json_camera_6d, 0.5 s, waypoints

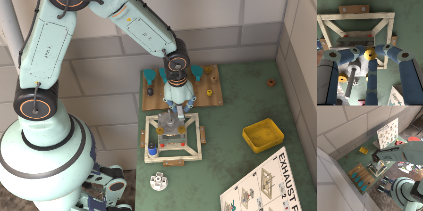R 73 20 1202, 11 64 76, 85 35 -41, 22, tips 0 -19 146, 17 9 147, -12 14 146. Base. Camera 1035, -10 -64 -77
{"arm": {"position": [0.073, 0.020, 1.202], "rotation": [0.522, -0.689, 0.503, 0.846, 0.346, -0.405], "gripper": 0.022, "thumb": [0.000, -0.019, 0.146], "index": [0.017, 0.009, 0.147], "middle": [-0.012, 0.014, 0.146]}, "base": [0.000, 0.000, 0.000]}

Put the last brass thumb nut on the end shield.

{"arm": {"position": [0.073, 0.019, 1.201], "rotation": [0.526, -0.687, 0.501, 0.844, 0.348, -0.408], "gripper": 0.032, "thumb": [0.000, -0.024, 0.146], "index": [0.021, 0.012, 0.146], "middle": [-0.020, 0.013, 0.146]}, "base": [0.000, 0.000, 0.000]}
